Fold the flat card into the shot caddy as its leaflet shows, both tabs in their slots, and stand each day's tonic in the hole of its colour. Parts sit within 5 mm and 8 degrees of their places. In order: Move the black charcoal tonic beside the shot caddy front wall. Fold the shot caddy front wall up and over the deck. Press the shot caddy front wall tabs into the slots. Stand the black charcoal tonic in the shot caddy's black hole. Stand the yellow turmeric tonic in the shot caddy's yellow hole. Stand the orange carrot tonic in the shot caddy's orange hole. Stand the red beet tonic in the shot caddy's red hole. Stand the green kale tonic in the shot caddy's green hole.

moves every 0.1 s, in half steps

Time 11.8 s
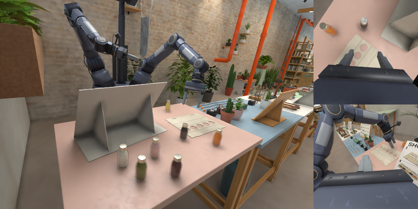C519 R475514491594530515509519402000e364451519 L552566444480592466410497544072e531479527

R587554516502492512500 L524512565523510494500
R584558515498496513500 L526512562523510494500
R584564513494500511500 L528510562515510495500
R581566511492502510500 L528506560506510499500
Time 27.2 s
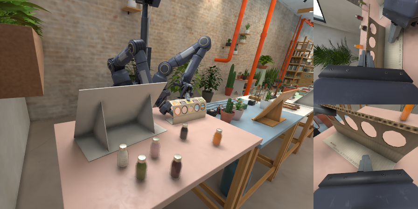C519 R543598469581553474470500405000e468495497 L556570476497536407477591536002e587478544

L506526487491500494500
L506536487493500495500
L506544489497502496500
L504546489498502498500
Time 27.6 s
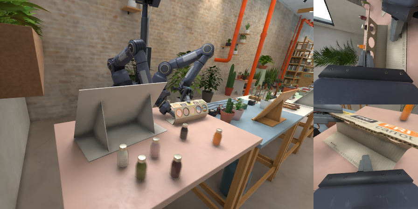C519 R543598469581553474470499405000e468495497 L557573474499526404483595526002e595491541

L502534491498500498500e523546494
L501520494498500498500
L504504491495500497500
L507494484491500494500
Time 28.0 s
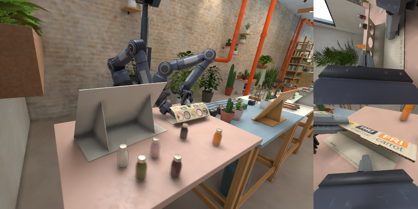C519 R543598469581553474470500405000e468495497 L558578473499523403485596523002e598498540

L514488475486500492500
L518488468482500489500
L523490461477500488500
L525494459477500486500
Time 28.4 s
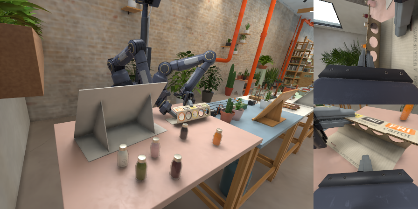C519 R543598469581553474470500405000e468495497 L562577467500513401492599513002e599502539

L523498459477500486500
L520502466479500488500
L515504473484500491500
L511502482487500494500
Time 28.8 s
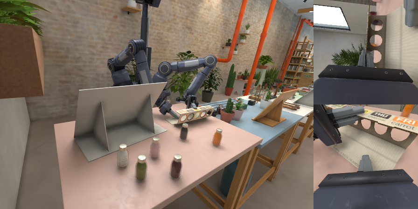C519 R543598469581553474470500405000e468495497 L566578460500500400500600500002e600509536

L506498491
L503496495495498497500
hold
hold
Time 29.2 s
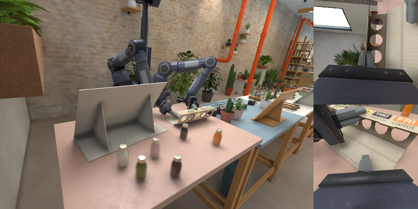C519 R543598469581553474470500405000e468495497 L566578459500498400501600498002e600511535

L502490498514498510540
L500484502533498522540
L497482505539498525540
L497482505539498525540e455392519
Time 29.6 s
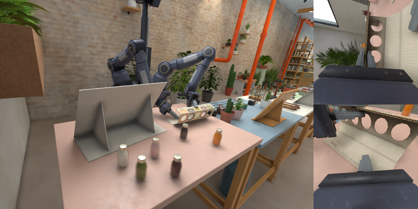C519 R543598469581553474470500405000e468495497 L566576460499523403486596523016e595495536

L497484505540500527540e448398524
L495484505542500527540e440402526
L494484503542500527540e440414530
L494482503542500527540e447430534
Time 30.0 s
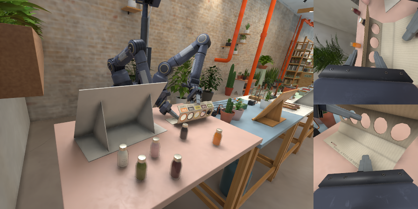C519 R544598469581553474470500405000e468495497 L565573460492547412469583547050e583474542

L497482505537502524540
L497480505529504523535
L501480504522502518500
L503484504517500513500
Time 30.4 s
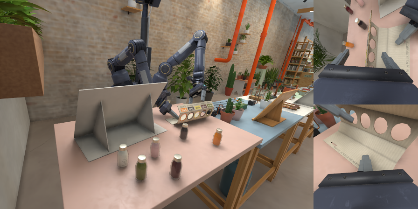C519 R544598469581553474470500405000e468495497 L565569461481564426457563565100e578468550

L500484502517502513500
L496486501517502515500
L494486503517502515500
L496480501523504522500
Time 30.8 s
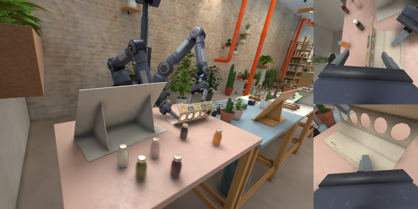C519 R543598469581553474470500405000e468495497 L565566461474570433453551572100e572463547

L502474498532504529500
L507474493537504532500
L511476484539502535500
L516482477537502536500
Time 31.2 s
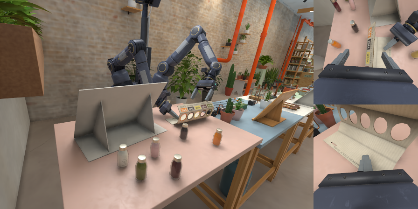C519 R543598469581553474470500405000e468495497 L567560458452576456446515583100e570463539

L520486468538502538500
L528498456531500537500
L536510442525498538500
L534528445522496539500
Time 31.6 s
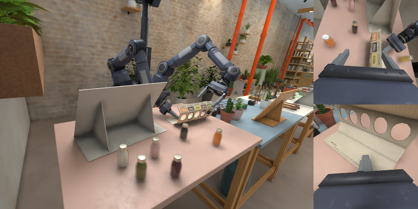C519 R544598469581553474470500405000e468495497 L575561447432568472447481583100e579478523

L526546456520494539500
L516552475517492535500
L505548493511494526500
L486534521512496518500
